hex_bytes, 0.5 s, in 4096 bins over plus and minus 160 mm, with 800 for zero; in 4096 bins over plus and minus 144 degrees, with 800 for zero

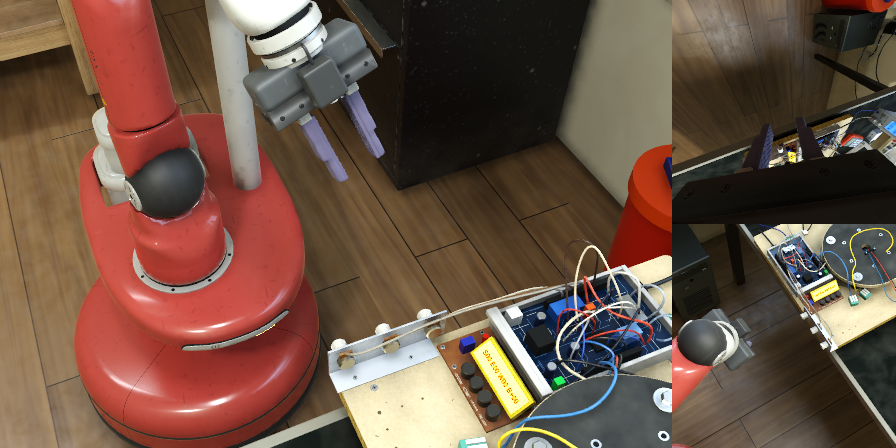R 10 531 563, 43 87 -23, 83 -28 49, 33. Camera 655, -1 75 67, 100 2 0

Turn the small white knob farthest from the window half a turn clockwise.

5964C9A697FD61375FC44
